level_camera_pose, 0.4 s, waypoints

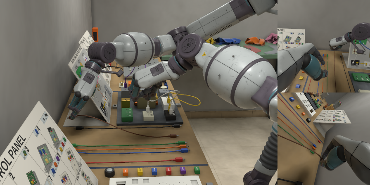R -239 472 1097, -47 88 4, -11 -1 -99, 0, tips 21 45 153, 24 72 155, 9 55 79. L 9 382 1023, -21 85 49, 92 0 38, 11, tips 21 -36 153, 23 -81 155, 9 -54 93. Base. Camera 582, 0 34 94, 100 0 0
R440618524453588504489499401000t500500500i500500500m500500500 L502595506479585549592500538011t500500500i500500500m500500500 B500500500

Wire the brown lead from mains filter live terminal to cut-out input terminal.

R450591528491600503467499406000t502510497i502488496 L503601507479585549592500538011i499499500m500501500
